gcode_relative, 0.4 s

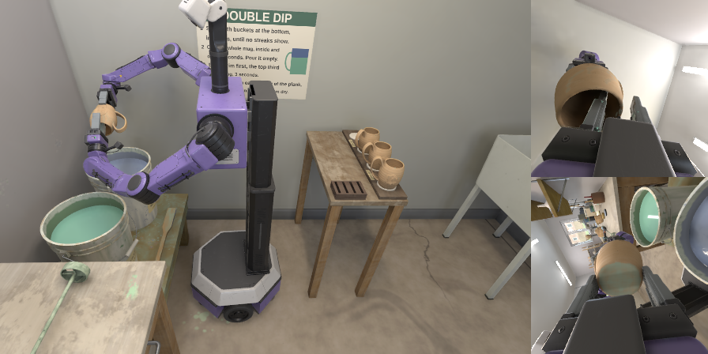R 566 -243 1044, -7 95 -31, 2 -31 -95, 79. L 560 -132 1053, 5 -80 59, -4 59 81, 44. Base. Camera 39 1076 1629, -13 -79 -60, -99 13 5

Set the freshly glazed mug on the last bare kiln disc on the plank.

T1 G91 G1 X0.0 Y0.0 Z0.0 A0.0 B0.0 C0.0 S69.1
T2 G91 G1 X-0.6 Y-0.9 Z1.0 A0.0 B0.0 C0.0 S3.8
